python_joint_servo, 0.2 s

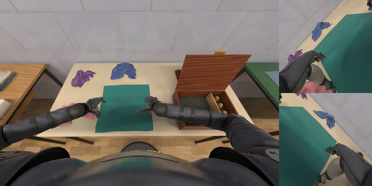R joints 35 36 -79 116 6 -72 69, 414 -63 60, 0 0 -100, 97 24 1, 96, tips 15 -9 124, 21 102 126, 4 105 125, -12 104 122, -28 102 104. L joints 17 69 -60 120 14 -44 61, 404 275 60, 0 0 -100, -98 20 0, 96, tips 15 10 124, 21 -104 125, 4 -104 125, -13 -104 122, -28 -103 103. Torso joints 809. Base. Head 0 57. Camera 120 0 706, 54 0 -84, 0 -100 0
right.servo_j([0.603, 0.623, -1.382, 2.024, 0.103, -1.261, 1.206])
right.gripper.move(0.096)
right.move_thumb(0.015, -0.009, 0.124)
right.move_index(0.021, 0.102, 0.126)
right.move_middle(0.004, 0.105, 0.125)
right.move_ring(-0.012, 0.104, 0.122)
right.move_little(-0.028, 0.102, 0.104)
left.servo_j([0.294, 1.199, -1.044, 2.092, 0.245, -0.768, 1.063])
left.gripper.move(0.096)
left.move_thumb(0.015, 0.010, 0.124)
left.move_index(0.021, -0.104, 0.125)
left.move_middle(0.004, -0.104, 0.125)
left.move_ring(-0.013, -0.104, 0.122)
left.move_little(-0.028, -0.103, 0.103)
torso.move(0.809)
base.move(0.000, 0.000, 0.000)
head.move(-0.001, 0.999)

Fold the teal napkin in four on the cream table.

right.servo_j([0.593, 0.556, -1.344, 1.917, 0.076, -1.285, 1.261])
right.gripper.move(0.082)
right.move_thumb(0.015, 0.003, 0.127)
right.move_index(0.021, 0.094, 0.127)
right.move_middle(0.004, 0.101, 0.125)
right.move_ring(-0.012, 0.101, 0.122)
right.move_little(-0.028, 0.100, 0.105)
left.servo_j([0.299, 1.105, -1.013, 2.024, 0.210, -0.857, 1.130])
left.gripper.move(0.094)
left.move_thumb(0.015, 0.007, 0.125)
left.move_index(0.021, -0.101, 0.126)
left.move_middle(0.004, -0.101, 0.125)
left.move_ring(-0.013, -0.101, 0.122)
left.move_little(-0.028, -0.102, 0.104)
